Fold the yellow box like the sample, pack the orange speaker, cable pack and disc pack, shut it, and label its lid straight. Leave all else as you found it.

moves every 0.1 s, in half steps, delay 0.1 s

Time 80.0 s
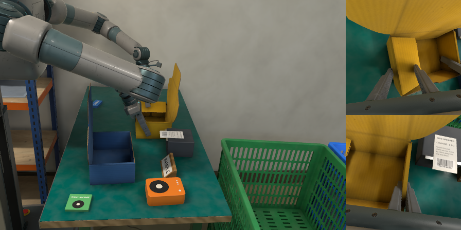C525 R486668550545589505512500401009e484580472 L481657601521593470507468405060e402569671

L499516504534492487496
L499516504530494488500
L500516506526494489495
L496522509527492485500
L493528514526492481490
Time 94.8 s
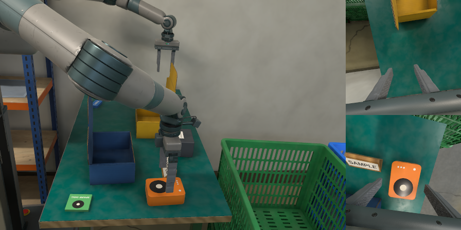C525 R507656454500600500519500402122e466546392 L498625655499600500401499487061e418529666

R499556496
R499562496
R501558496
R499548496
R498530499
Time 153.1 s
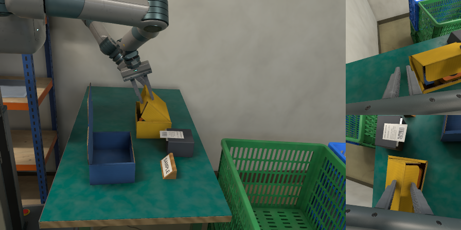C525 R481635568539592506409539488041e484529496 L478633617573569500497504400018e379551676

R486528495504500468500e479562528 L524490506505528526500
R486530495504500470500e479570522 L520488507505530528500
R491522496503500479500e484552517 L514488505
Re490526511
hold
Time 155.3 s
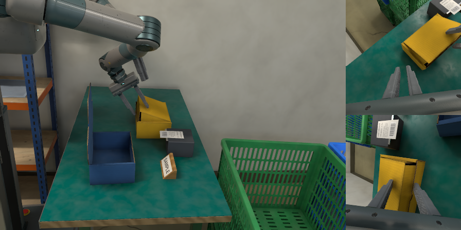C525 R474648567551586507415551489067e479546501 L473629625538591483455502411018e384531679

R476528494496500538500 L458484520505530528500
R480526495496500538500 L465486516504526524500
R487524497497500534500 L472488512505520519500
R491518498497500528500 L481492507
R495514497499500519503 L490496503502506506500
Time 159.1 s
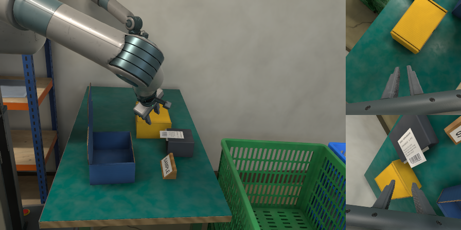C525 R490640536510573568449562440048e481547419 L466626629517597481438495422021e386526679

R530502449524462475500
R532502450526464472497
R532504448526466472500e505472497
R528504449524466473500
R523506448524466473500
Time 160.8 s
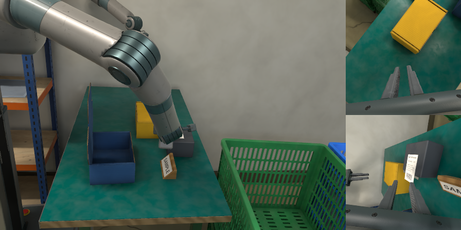C525 R501643517494547588504588453034e479544412 L466626629517597481438495422021e386526679

R497544505 L566510443506474515500e624502461
R499548511 L583514430509468518500e650506443
R498542523 L593516421510462522500e663512428
R495534535 L596516417510460522500e664510415
R494526541 L596516417508460523500
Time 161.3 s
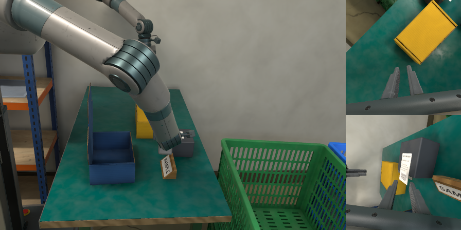C525 R501650519494547588503588453034e479550416 L478629619509599487453493412021e407527672

R492520541499500498482 L596514417508460521500
L594516417508460521500
R495506514498500501483 L595516415510460522500
R498502507 L595516415510460522500
R498504501498500501500 L595514415510462522500
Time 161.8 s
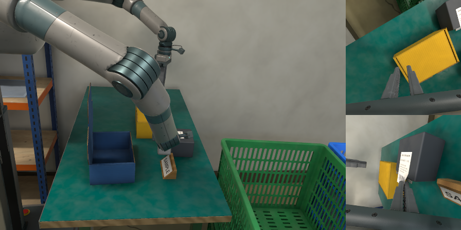C525 R501654525494547588504589454000e479555421 L497632603496600494480493402021e436530652

L592514418510462520500e603534350
L589514422509464518500e593534343
L576512434508470514500
L557508450505476511500
L533502470
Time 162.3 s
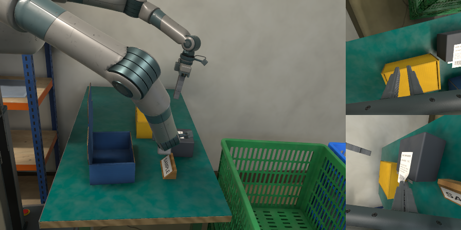C525 R501654525494546588504589454000e479555421 L516636586482598497506499400021e456537622

L515500488501492502500
hold
hold
hold
hold
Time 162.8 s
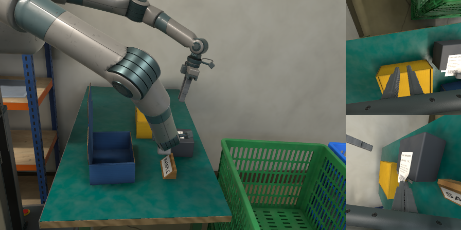C525 R501654525494546588504589454000e479555421 L520636582479598497513500401021e460539614

hold
hold
L497500505
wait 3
L496498501
hold
hold
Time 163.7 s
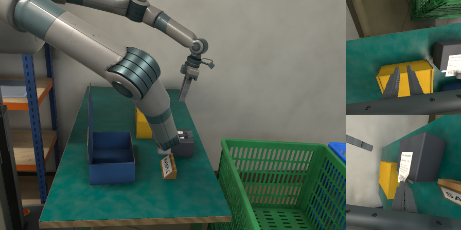C525 R501654525494546588504589454000e479555421 L520636583479598497513500401021e459539614

R500488500
R501472502
R504450501
R509432502
R513420503
R514414505
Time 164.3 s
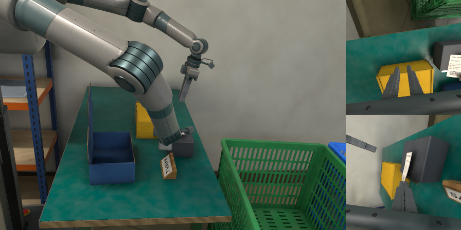C525 R502648526494547588504588453000e480550419 L520636583479598497513500401021e459539614

R508414521502498499500
R496424540506498500500
R475448571511498501500
R455472597515496502500
R439494614517496502500
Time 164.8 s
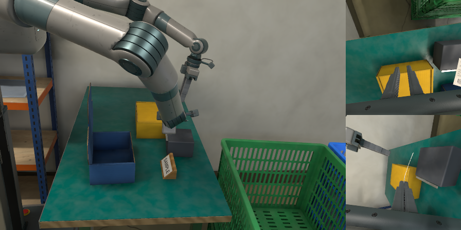C525 R503633531493545589504589455000e483539419 L520636583479598497513500401021e459539614

R433506621519496501500
R430512624519496501500
R430514624519496501500
R431512622519496503500
R433512615517498502500
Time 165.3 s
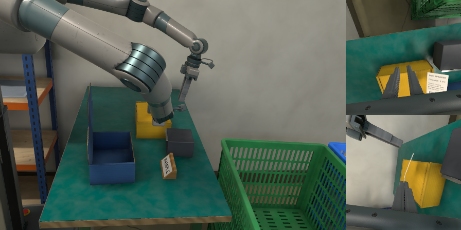C525 R491634554489534593504594466000e482555429 L520636583479598497513500401021e459539614

R443510598515498502500
R454506576511498501500
R473502547
R485500523
hold
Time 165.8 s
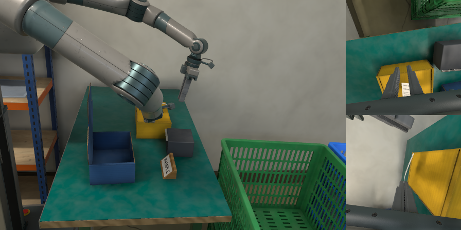C525 R480636573487525596503597475000e479569441 L520636583479598497513500401021e459539614

hold
hold
R498516499500498500500
R498534501500496500500 L494498500
R494550500 L474504497
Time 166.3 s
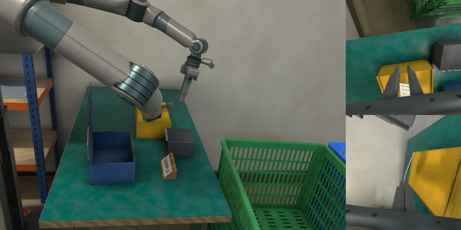C525 R480637574487524596503597476000e479569442 L520636583479598497513500401021e459539614

R492554500 L449510495
R487550499 L419518491
R487544499 L398524490e471496564
R487528499 L393536487501500502500
L404548488
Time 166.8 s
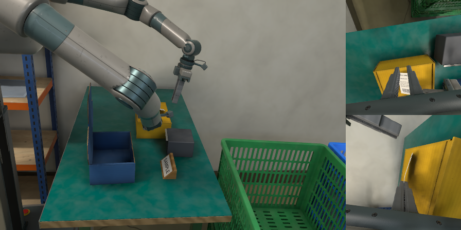C525 R479647574485524596504597476000e476574446 L510639582480598497513500401021e456538623

R498504499 L431554491
L461554494
L483544498
L493532498
L496522499
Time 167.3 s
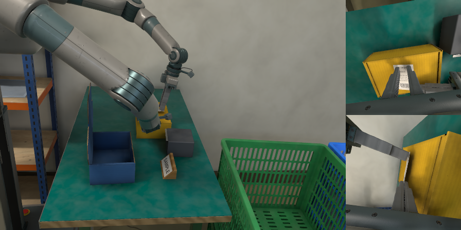C525 R478649574485524596504597476000e476576447 L497649581479598498513500401021e452542628

L498514499
L498512499
hold
hold
hold
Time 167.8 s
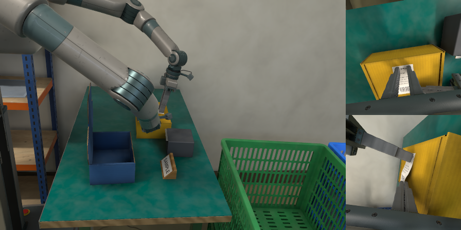C525 R479649574485525596504597476000e476576447 L497651581479598498513500401021e452544627

R496496499502498499512
R497492497
R499488488
R503486474500500500500
R508480452
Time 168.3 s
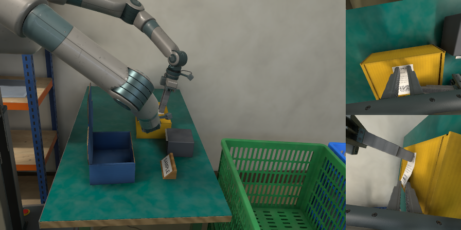C525 R478648574485524596504597476012e476575447 L497652581479598498513500401021e452544627

R510470435 L496508499
R512452428 L496500499
R509438433 L489490499
R506436447 L474488497
R504444460 L457490495e493486519
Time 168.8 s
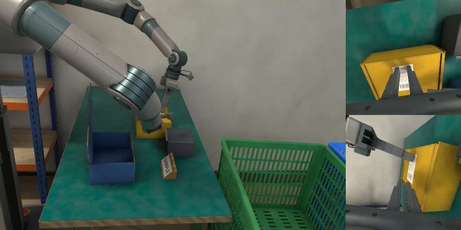C525 R480642562485524596504597476012e478569435 L497651581479598498513500401021e452544627

R498462476 L459500494e495494512
R497480488 L470510496
L485516498
hold
L494500502
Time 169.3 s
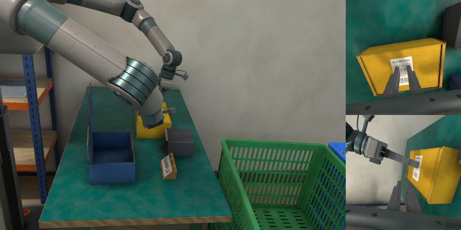C525 R481634557485524596504597476012e479563429 L491652580479598498513500401021e450543630

L489488499
L472486497
L459488494
L459500494
L470512496
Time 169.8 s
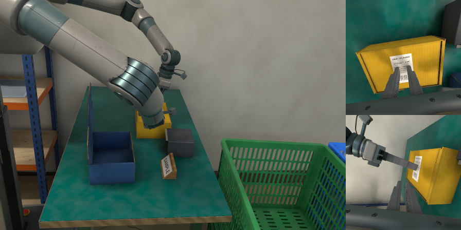C525 R481635557485524596504597476012e479563429 L489650579479598498513500401021e449542633

L485516498
L494512500
L496498499
L489488499
L474484497
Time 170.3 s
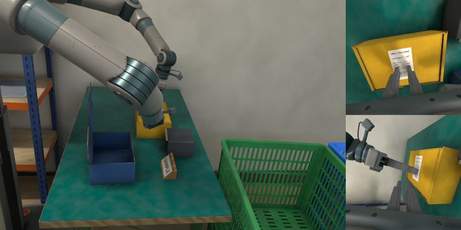C525 R481635557485524596504597476012e479563429 L485652579479598498513500401021e448543634

L461486494
L461500494
L472512495e498506501
L485518498
L494514500
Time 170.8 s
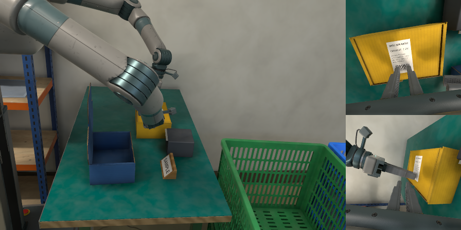C525 R481635557485524596504597476012e479563429 L479651578479598498513500401021e447542636

hold
L496508501
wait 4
R499500502
hold
hold
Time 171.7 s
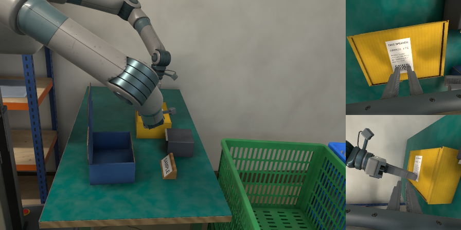C525 R481635557485524596504597476012e479563429 L479652578479598498513500401021e447542636

hold
hold
R500476492 L498478501
R502454483500500500511 L501446504
R505440478 L518410520
R501442479500500500520 L537390538500500500504e495436522
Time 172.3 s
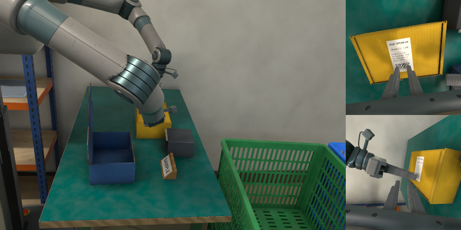C525 R482631556485524596504597476023e479561428 L479648579479598498513500401021e447541637

R498460486 L557390557e495436520
R498478492500500500508 L568402567500500500525e497446513
L565424564e500460506
L553442552
L533464532
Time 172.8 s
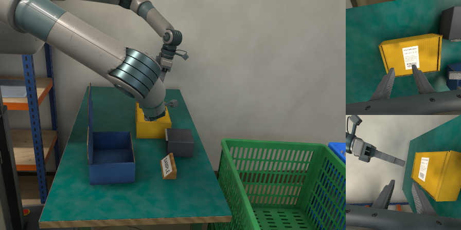C525 R482625554485524596504597476050e480556423 L491629589479598497513500401050e445529641

L515480517
hold
hold
hold
hold
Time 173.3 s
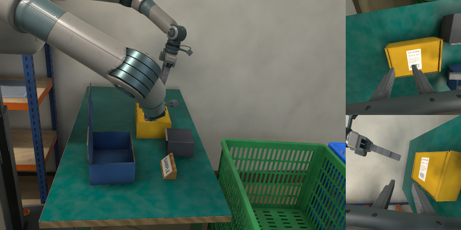C525 R482625554485524596504597476050e480556423 L494626593479598498513500401050e445527642

hold
hold
L498500499
hold
hold
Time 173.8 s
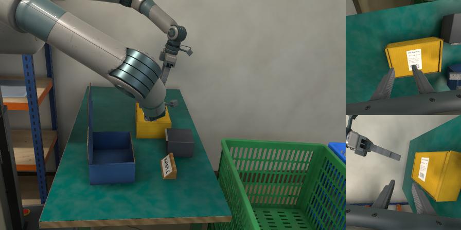C525 R482625554485524596504597476050e480556423 L494626593479598498513500401050e445527642

hold
hold
hold
hold
hold
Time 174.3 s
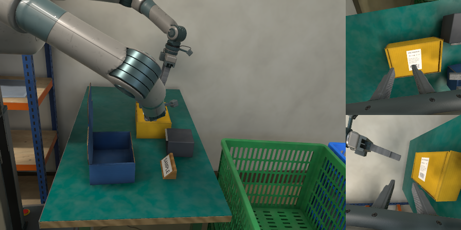C525 R482625554485524596504597476050e480556423 L494626593479598498513500401050e445527642

done
